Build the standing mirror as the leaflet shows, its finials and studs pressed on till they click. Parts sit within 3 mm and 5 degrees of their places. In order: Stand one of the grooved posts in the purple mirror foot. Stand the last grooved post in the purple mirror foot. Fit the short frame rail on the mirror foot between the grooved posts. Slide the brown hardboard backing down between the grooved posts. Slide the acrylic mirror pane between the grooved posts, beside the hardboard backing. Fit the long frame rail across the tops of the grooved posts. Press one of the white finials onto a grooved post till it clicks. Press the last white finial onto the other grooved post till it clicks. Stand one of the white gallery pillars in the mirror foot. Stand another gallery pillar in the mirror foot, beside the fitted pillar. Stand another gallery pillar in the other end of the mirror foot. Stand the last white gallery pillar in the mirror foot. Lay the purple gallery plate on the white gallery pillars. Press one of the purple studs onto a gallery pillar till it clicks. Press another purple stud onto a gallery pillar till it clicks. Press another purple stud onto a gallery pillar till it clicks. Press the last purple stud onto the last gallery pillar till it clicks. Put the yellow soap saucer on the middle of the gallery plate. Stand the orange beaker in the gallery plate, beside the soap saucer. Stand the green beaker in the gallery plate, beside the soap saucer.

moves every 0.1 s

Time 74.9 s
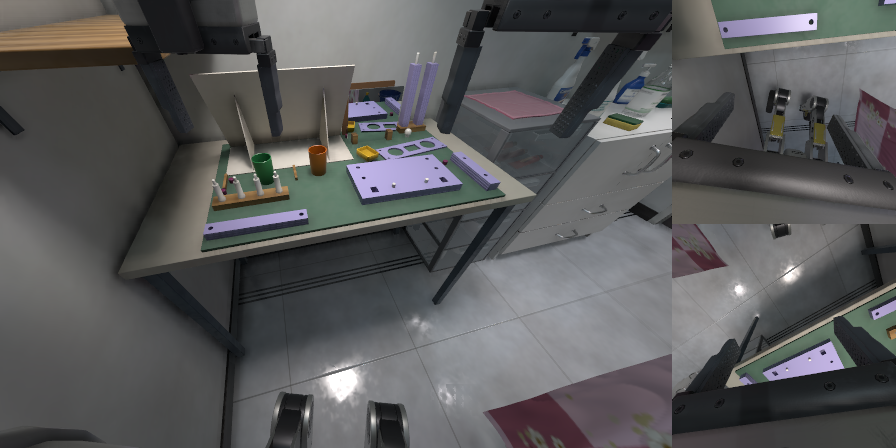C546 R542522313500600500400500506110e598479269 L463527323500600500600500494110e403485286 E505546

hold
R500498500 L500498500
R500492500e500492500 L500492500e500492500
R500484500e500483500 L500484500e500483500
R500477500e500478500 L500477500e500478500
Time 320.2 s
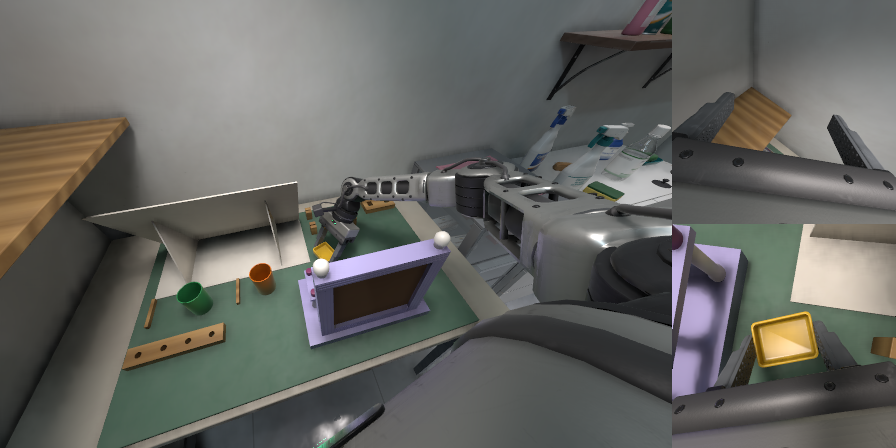C546 R488631353461587468436500577066e560553330 L404440323435545561568500573110e427461236 E471546

R502469498500485500500
R505464495500476500500
R508460491500472500500
R512461485500470500500e500479506
R518469479499470500500e504481504
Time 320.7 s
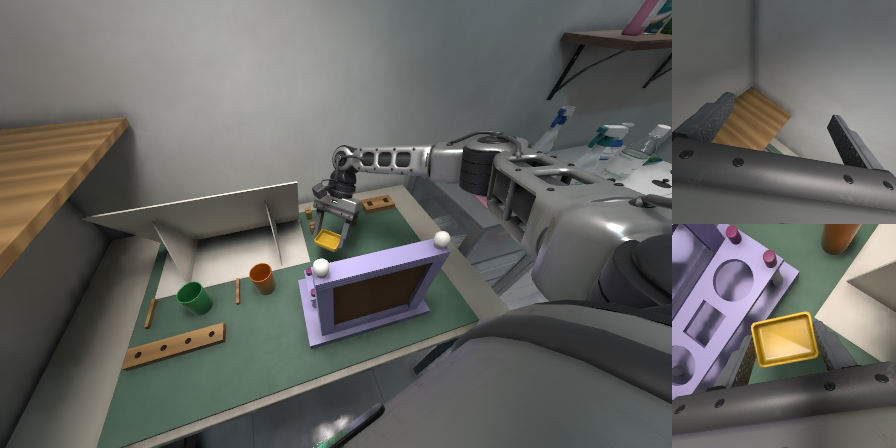C546 R492611348480587454408499539066e559544333 L404440323435545561568500573110e427461236 E471546

R524478473499470499500
R528490468500470500500
R529500467500471500500
R527505469499473499500
R523507474499476500500
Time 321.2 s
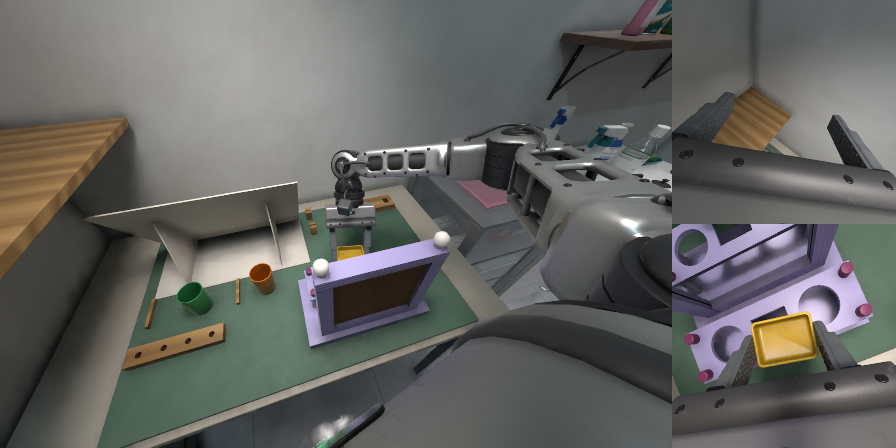C546 R507609332507587451401500486066e566540332 L404440323435545561568500573110e427461236 E471546

R516509483500482500500
R509509491500488500500
R504506496
hold
hold
hold
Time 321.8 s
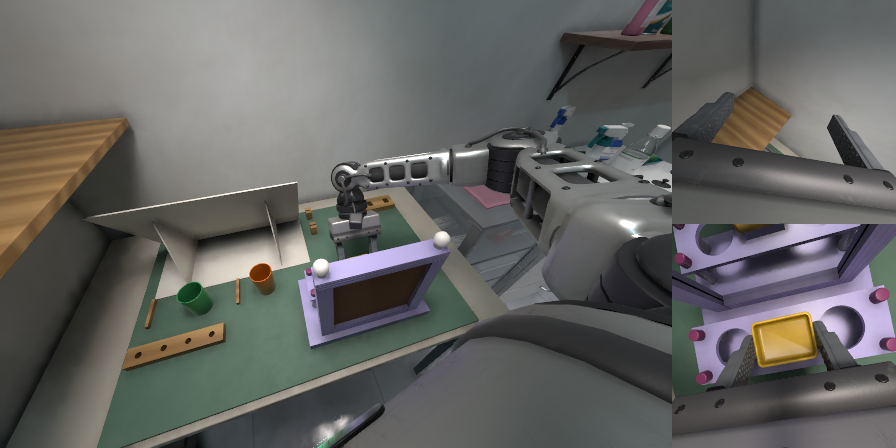C546 R511612328514587452404500471066e568541331 L404440323435545561568500573110e427461236 E471546

R500501500
R501503500499500499500
R501506500
R500507500
R500508500
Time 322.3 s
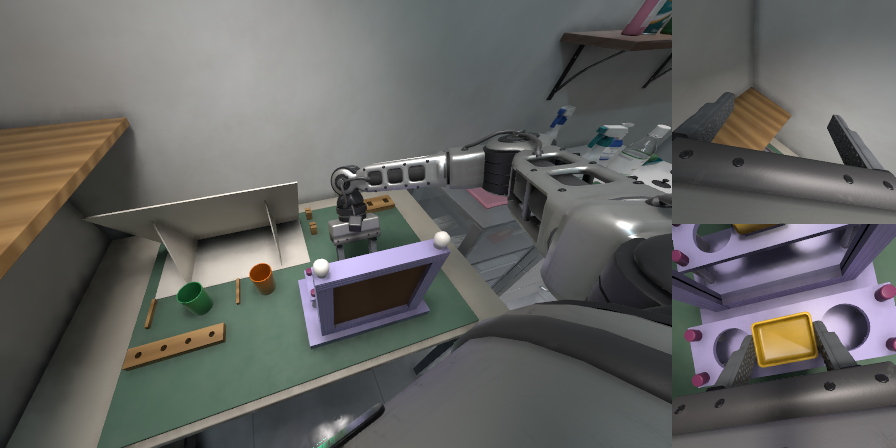C546 R511614328515586451404500471066e567542331 L404440323435545561568500573110e427461236 E471546

R500507499
R500504499
hold
R500501500
hold
R500501500500500500514
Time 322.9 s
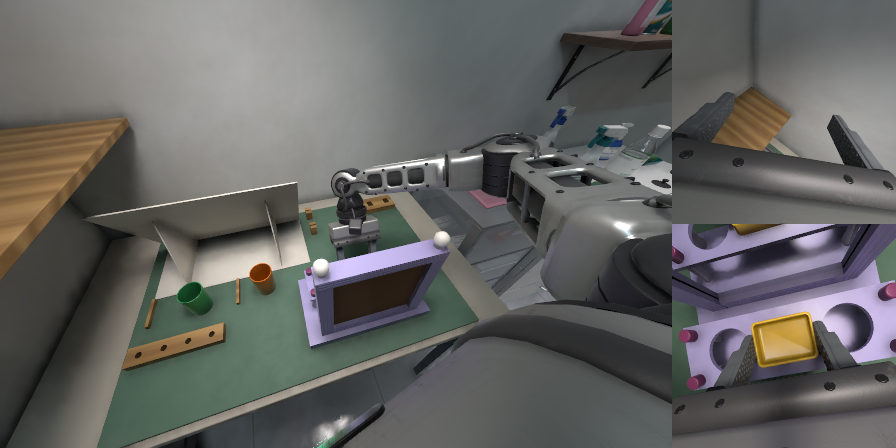C546 R511616328515586451404500471068e567543331 L404440323435545561568500573110e427461236 E471546

hold
hold
hold
R500498501
R498491505
R496483510500501500500
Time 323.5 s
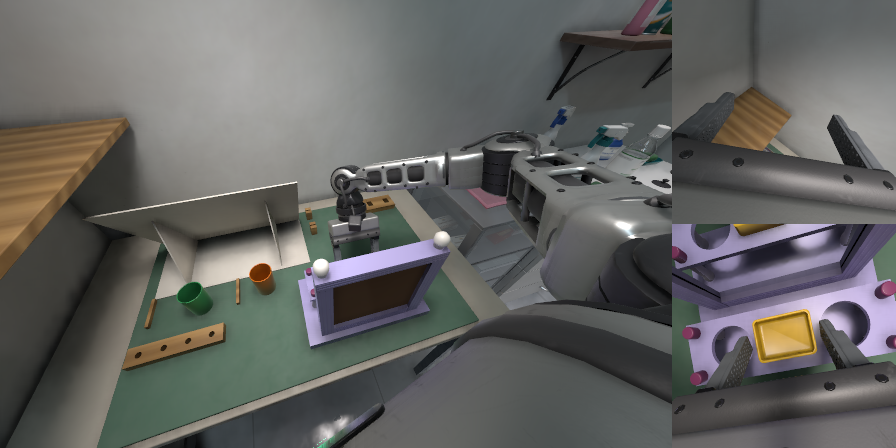C546 R511614329515586451404500471080e566543331 L404440323435545561568500573110e427461236 E471546

R491481511501505500500
R485484509502510501500
R471491504504518501500
R458497500505526500500e487498504
R450501497506530500500
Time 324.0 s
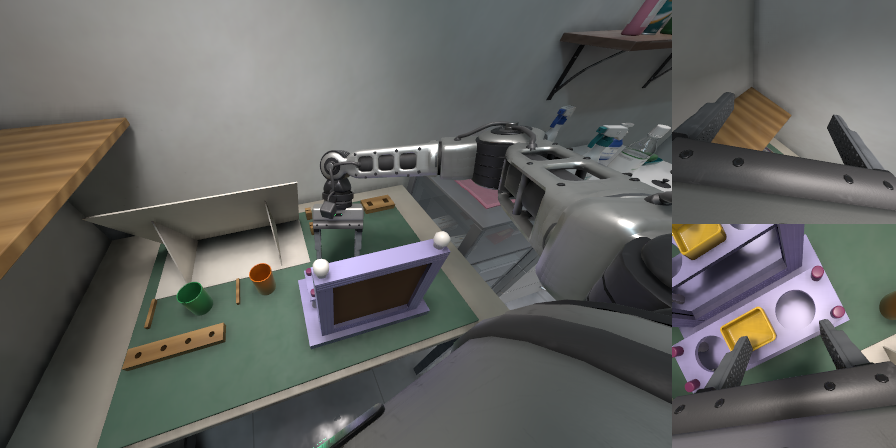C546 R495608332499589455400500503080e563540333 L404440323435545561568500573110e427462236 E471546

R447502497506532499505
R446503497506533498500
R446503498506533498500
R447503498506533497500
R449504498506533496500
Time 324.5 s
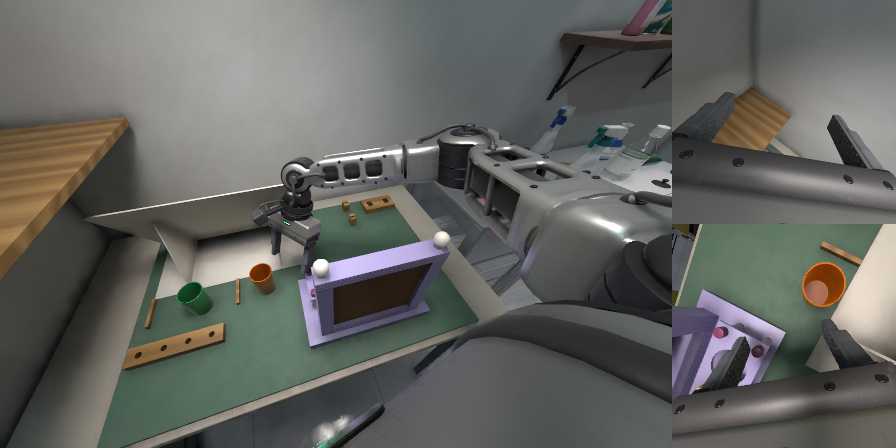C546 R466609330480594473421501561085e549542335 L404440323435545561568500573110e427461236 E471546

R453506498505531496500
R459508499504528497500
R472510499503521497500
R486511500502514498500
R495508500501508499500
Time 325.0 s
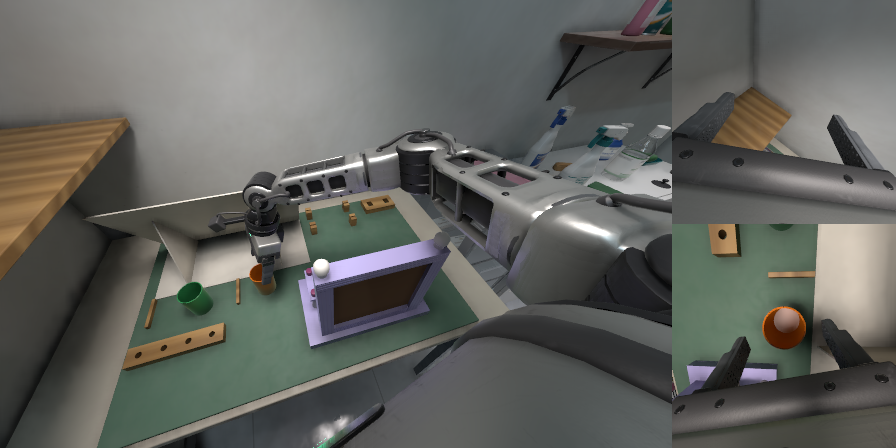C546 R450614329478597487450500586085e533543333 L404440323435545561568500573110e427461236 E471546

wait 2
R500500500
R500501500
R499509499
R498516497
R497517497
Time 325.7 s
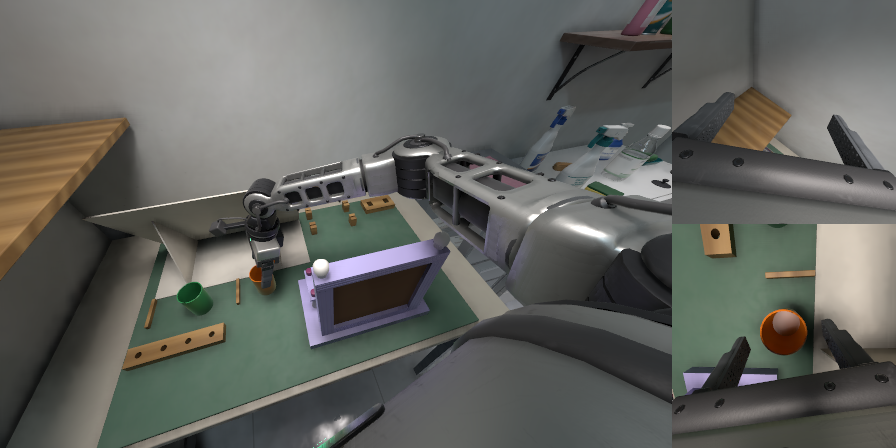C546 R450618328478597487452500588085e531545332 L404440323435545561568500573110e426461236 E471546

R497513499
R499507499
hold
hold
R499500500500500500467
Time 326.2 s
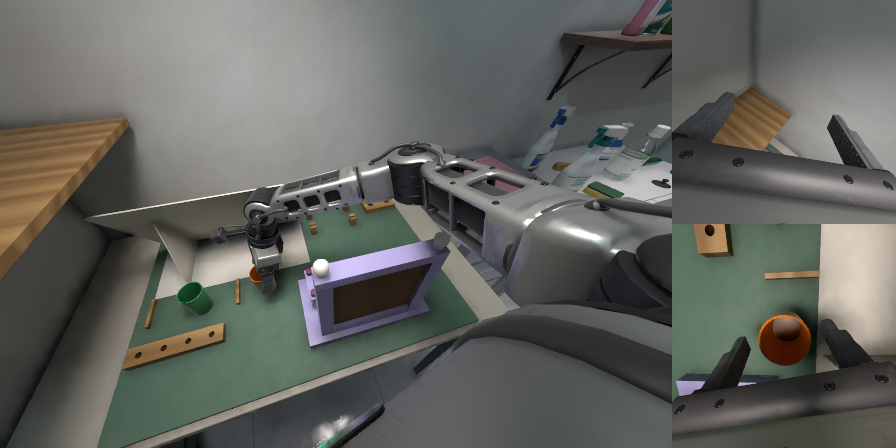C546 R449622328478597487452500588085e530547331 L404440323435545561568500573110e426461236 E471546

hold
R500500500
hold
hold
hold
R500490500500499500500e501491503
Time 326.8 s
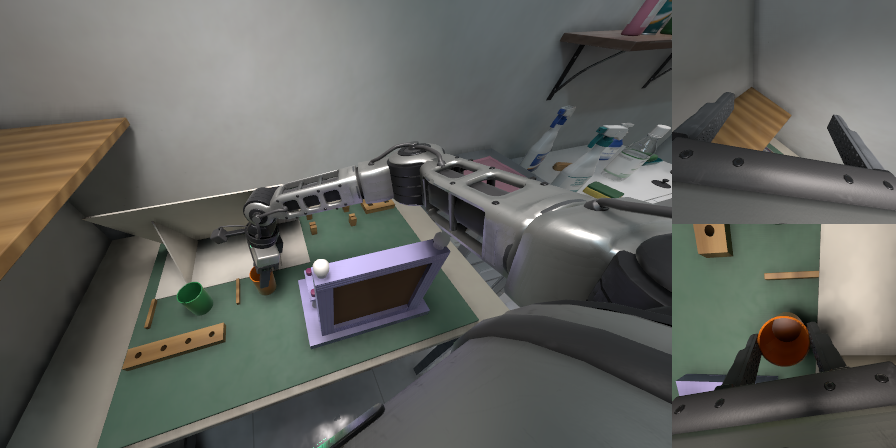C546 R449622328478597487452500588053e530547331 L404440323435545561568500573110e427461236 E471546

R501478500500498500500
R503468500500497500500
R507462499500495500500
R512460498500494500500
R519464498500494500500
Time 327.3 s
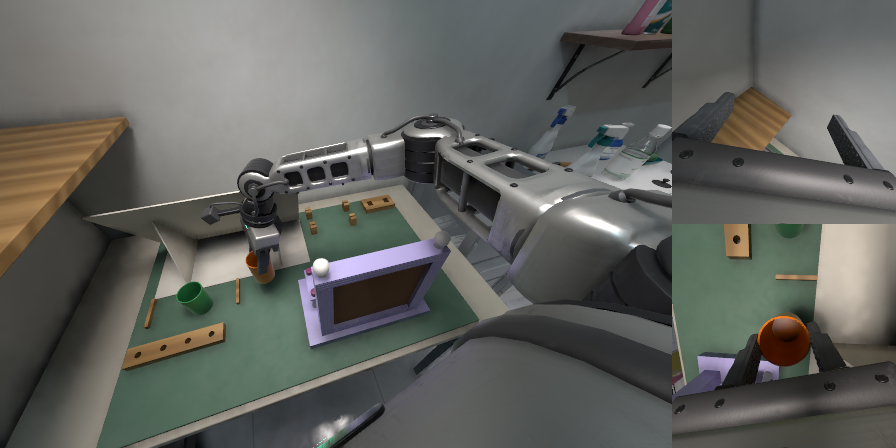C546 R452604327478597486445500584053e535537335 L404440323435545561568500573110e427461236 E471546

R526471497500494500500
R532478497500494500500
R539486495499494500500
R545492495499493499500
R548498495500493499500
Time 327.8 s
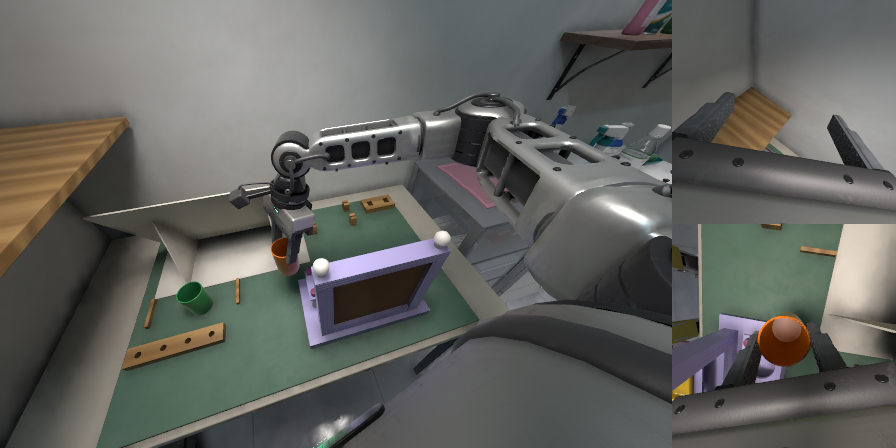C546 R471593326480597484436500577053e554532336 L404440323435545561568500573110e427461236 E471546

R548502494500493500500
R543507494499493500500
R536511496499494499500
R523513498500496499500
R511513499500497500500e507499497
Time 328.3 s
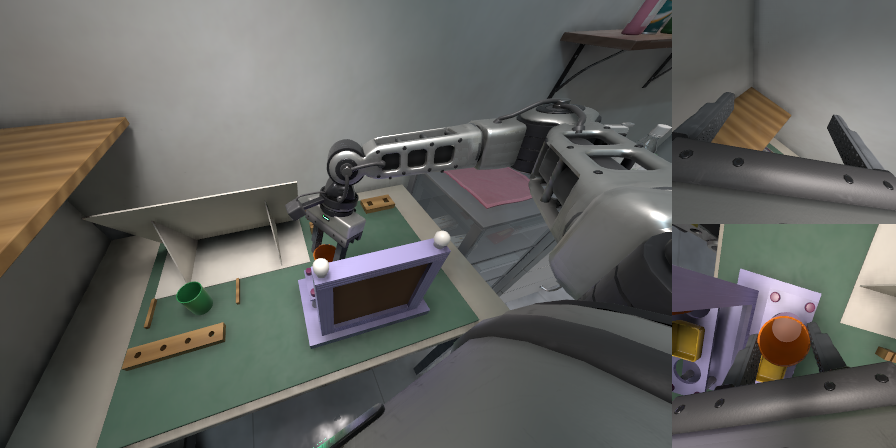C546 R491597324482597481428500569053e573533331 L404439323435545561568500573110e427461236 E471546

R504508499e502500499
R501502500
hold
hold
R500501500500500499500
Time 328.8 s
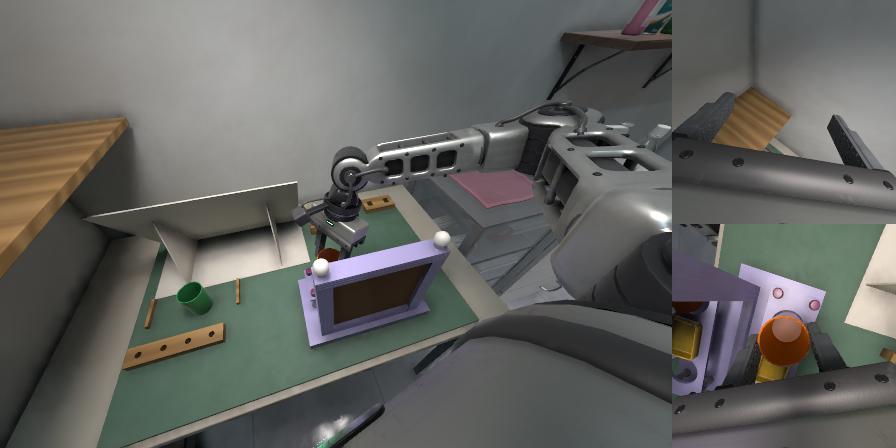C546 R493600323482597481427500568053e574533331 L404440323435545561568500573110e427461236 E471546

R500502500
R500504500
R500506500
R500507500
R500508500
